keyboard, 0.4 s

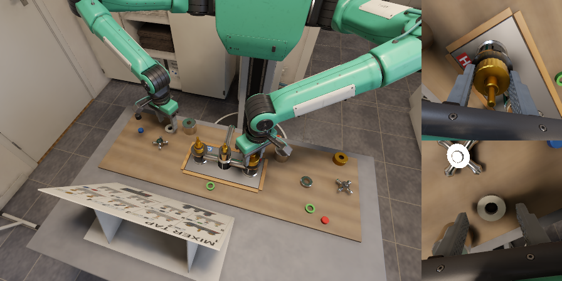R -195 678 593, -1 100 0, -80 0 60, 62. L 104 634 397, 0 100 0, -85 0 -52, 43. Base. Camera 730, -4 80 59, 100 4 0

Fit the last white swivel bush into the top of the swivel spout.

L> d1 e49 j1 x10
